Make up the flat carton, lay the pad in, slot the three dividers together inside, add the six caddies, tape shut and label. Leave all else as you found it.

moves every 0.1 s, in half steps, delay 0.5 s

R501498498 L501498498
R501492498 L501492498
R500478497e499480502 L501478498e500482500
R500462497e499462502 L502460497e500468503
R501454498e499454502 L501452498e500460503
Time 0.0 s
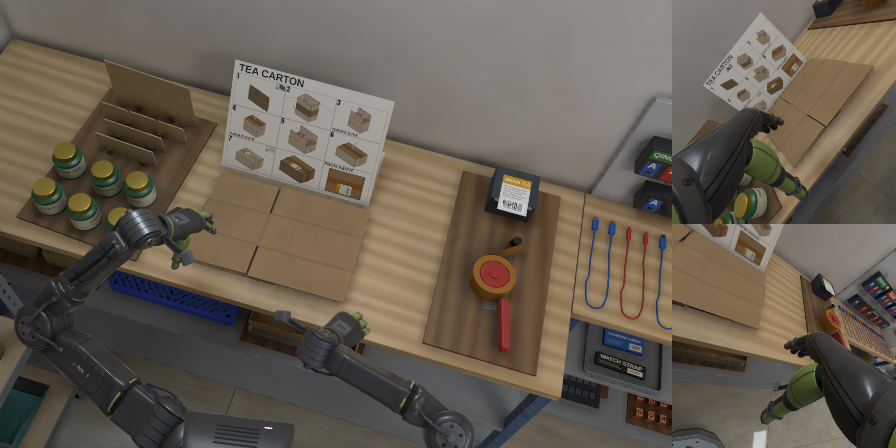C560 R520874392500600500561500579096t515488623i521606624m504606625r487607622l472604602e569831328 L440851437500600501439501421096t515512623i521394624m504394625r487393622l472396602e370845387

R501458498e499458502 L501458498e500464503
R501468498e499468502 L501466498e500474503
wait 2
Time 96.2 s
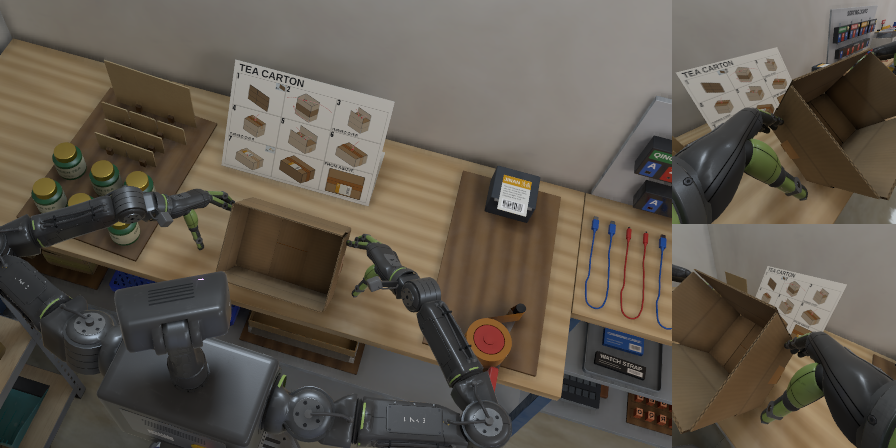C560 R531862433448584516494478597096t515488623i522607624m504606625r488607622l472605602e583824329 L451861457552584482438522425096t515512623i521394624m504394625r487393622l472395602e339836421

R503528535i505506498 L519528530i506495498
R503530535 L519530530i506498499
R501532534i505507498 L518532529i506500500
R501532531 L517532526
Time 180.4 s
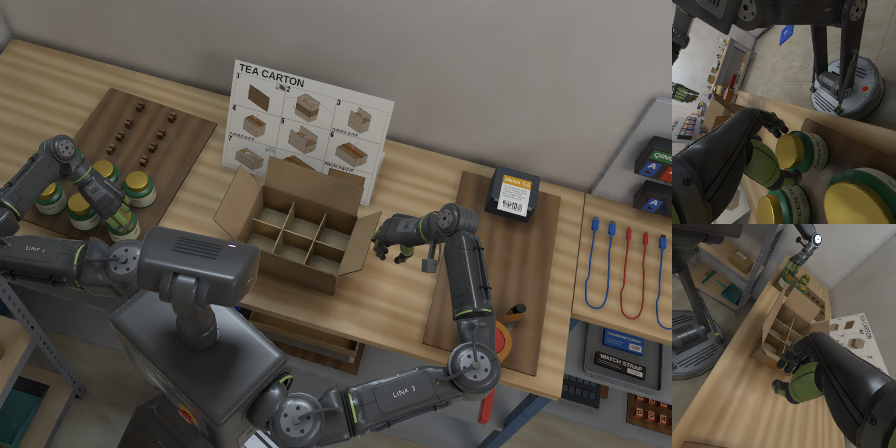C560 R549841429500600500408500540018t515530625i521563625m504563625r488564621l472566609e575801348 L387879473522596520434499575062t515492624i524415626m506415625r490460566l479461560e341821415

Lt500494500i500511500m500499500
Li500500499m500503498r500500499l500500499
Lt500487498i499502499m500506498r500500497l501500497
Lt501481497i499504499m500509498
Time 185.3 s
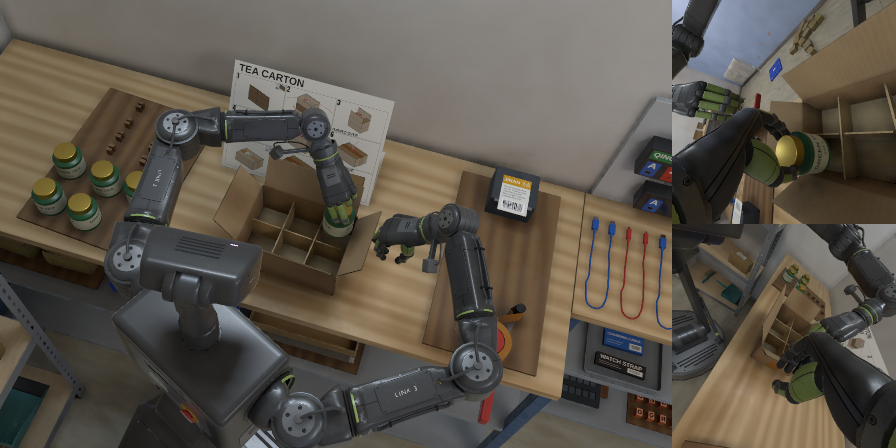C560 R549841429500600500408500540018t515530625i521563625m504563625r488564621l472566609e575801348 L521854467529596507476500597047t516484625i524423625m507421626r490458556l478459551e432806479

L498552499e508522499
L498558499e504526498
L498556496
L498546496
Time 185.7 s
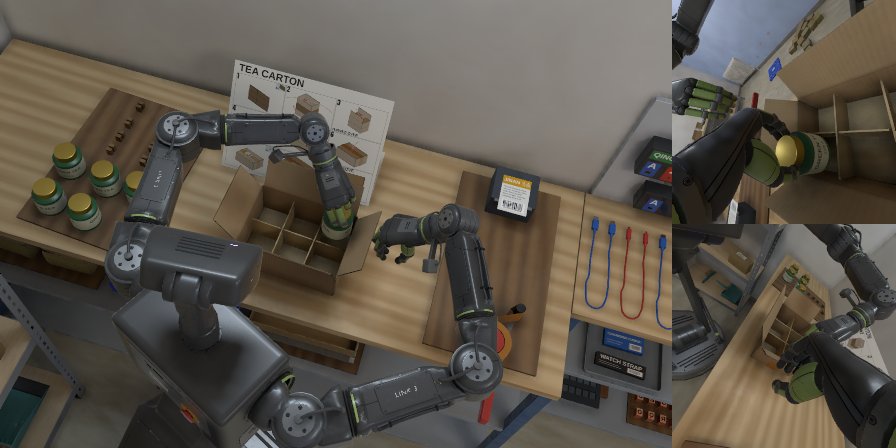C560 R549841429500600500408500540018t515530625i521563625m504563625r488564621l472566609e575801348 L520859468529596507476499597047t516484625i524423625m507421626r490458556l478459551e431809479

L497530498
L498516499
L498506499t502482497m500511497
hold
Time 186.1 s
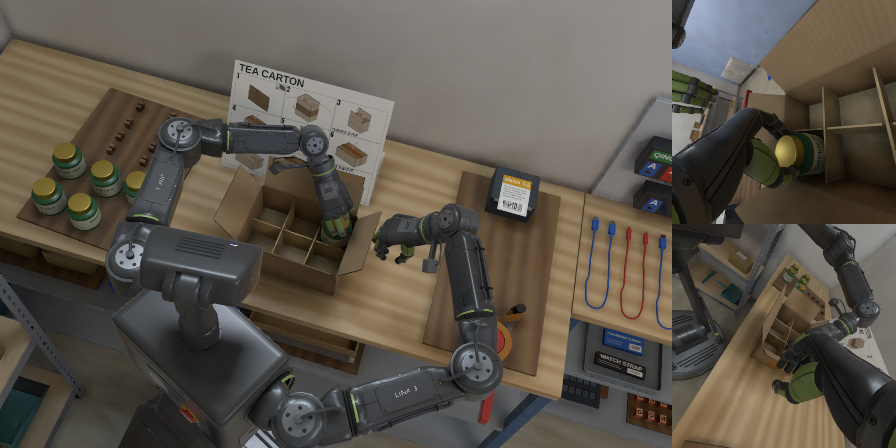C560 R549841429500600500408500540018t515530625i521563625m504563625r488564621l472566609e575801348 L520871468528596507476500597047t514484624i524423625m507421626r490457556l478458551e432814479

hold
hold
L500494497t500491499i499503500m500505499
L500484497t499500500i500500501m500500501
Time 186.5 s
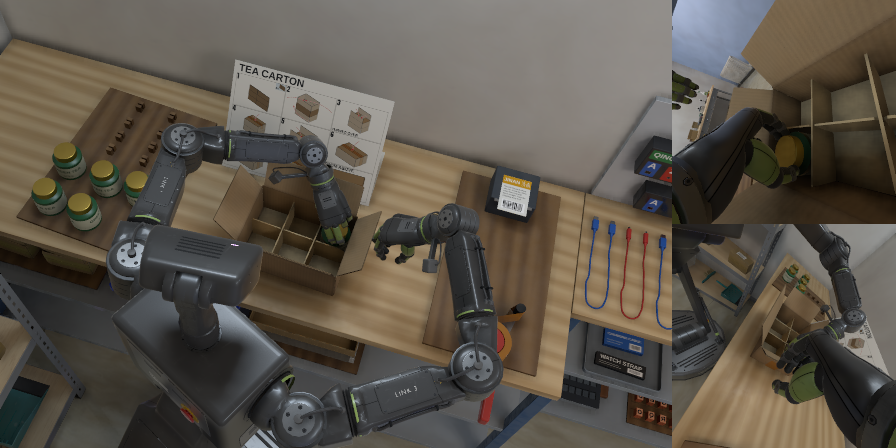C560 R549841429500600500408500540018t515530625i521563625m504563625r488564621l472566609e575801348 L520879468529596507476500597047t514484624i524423625m507421626r490457556l478458551e432818479

L500454497t500502500i500498500m500498500
L498420499t500504500i500496500m500496500e498458503
L492392501t500507500i500492499m500494499r500501502l500501501e493442502
L479382504m500495500r500502504l501502505
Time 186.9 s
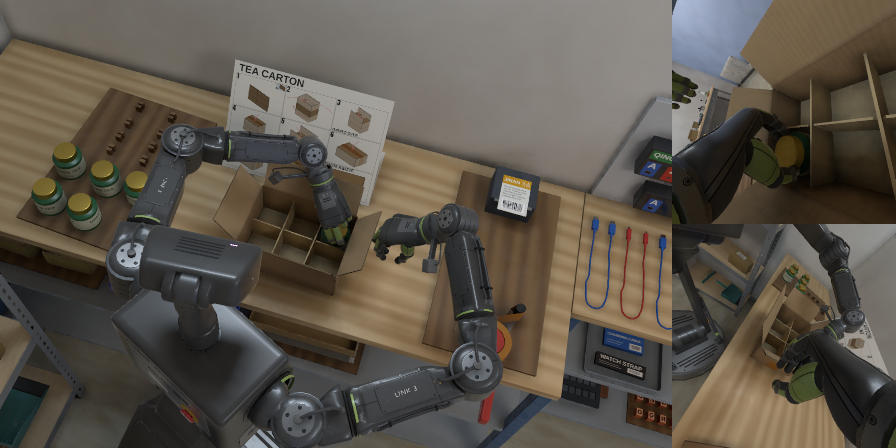C560 R549841429500600500408500540018t515530625i521563625m504563625r488564621l472566609e575801348 L520879468529596507476500597047t515484624i524423625m507421625r490457556l478458551e432819479

L444404520i500496500r500501503l500501503
L406442536r500501507l501502506
L383468545r500501505e402494502
L376484545e400496495
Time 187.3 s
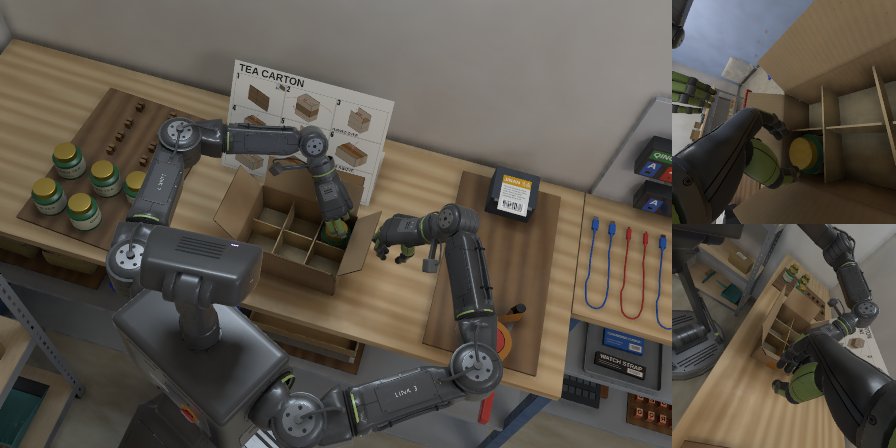C560 R549842429500600500408500540018t515530625i521563625m504563625r488564621l472566609e575801348 L520867468529595508476499597053t515487624i524420626m507418626r490457556l478458551e431814479

L374490544r500500502l500500502e400502488
L376492545r500500502e405508482
L377490546e412510476
L377490546e421508474
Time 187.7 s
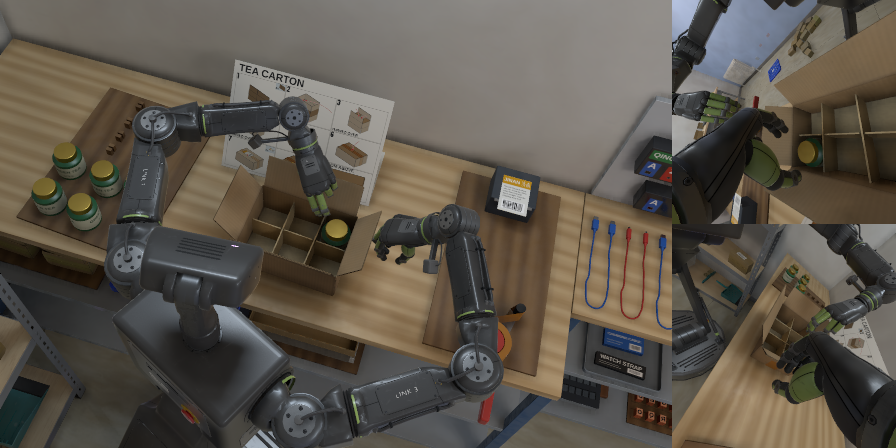C560 R549841428500600500408500540018t515530625i521563625m504563625r488564621l472566609e575801348 L506850473529595508476499597062t515492624i524414626m507414625r490459562l478460556e420806480

L376490545e427506470
L376492545498498503500e435506469
L375498542495488506500
L379506537491476511500
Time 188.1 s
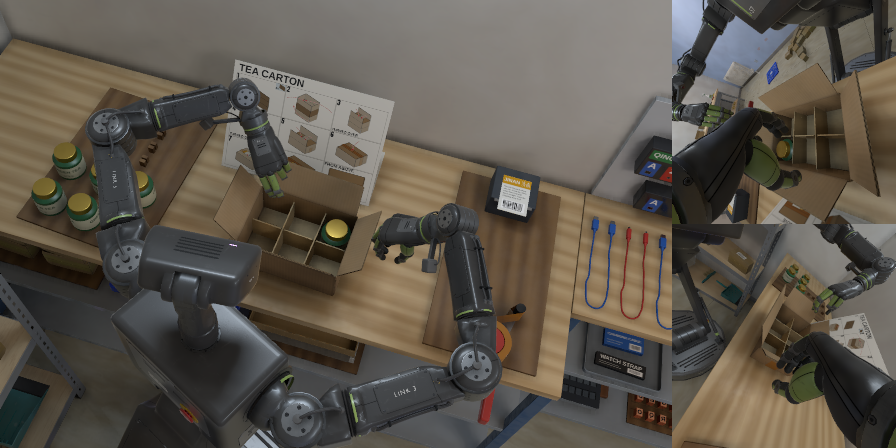C560 R549842429500600500408500540018t515530625i521563625m504563625r488564621l472566609e575801348 L479848483529595508476499597062t515492624i524415626m507414625r490460565l478461559e397806477

L393516526485464519500
L412524515481452524500
L425528508480446525500
L431528507479446524500
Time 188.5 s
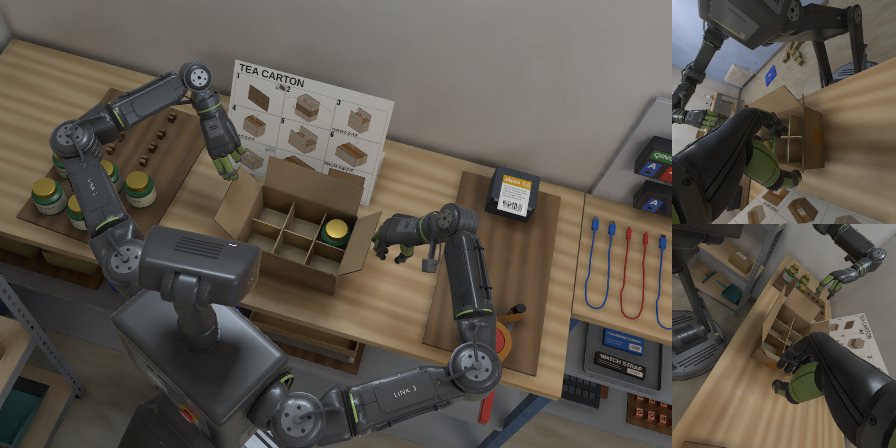C560 R549841429500600500408500540018t515530625i521563625m504563625r488564621l472566609e575801348 L452846493528596507475500597062t515492624i524415626m507414625r490460566l478461559e380808471

L432528505479446524500
L432530505477446526500
L431530507480446525500
L431532507481448524500
